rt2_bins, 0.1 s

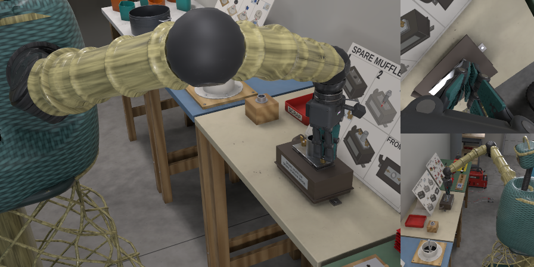R 671 -425 115, 0 0 -100, -86 -50 0, 3. Base. Camera 44 -1319 812, 28 82 -50, 93 -37 -7

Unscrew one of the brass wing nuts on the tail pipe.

0 128 128 128 128 128 167 255 128 128 128
